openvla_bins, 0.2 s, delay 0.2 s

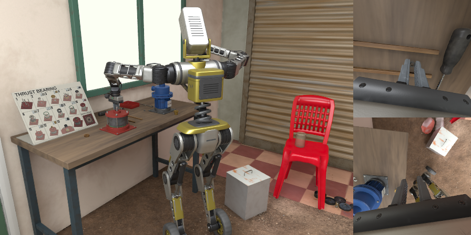R 186 -307 2037, 0 95 31, 95 9 -29, 24. L -422 -38 1955, -1 95 31, -74 -22 64, 12. Base. Camera 591, 0 -95 -31

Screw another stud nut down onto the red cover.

128 128 128 128 128 128 55 128 111 99 128 80 112 1 128 128 128
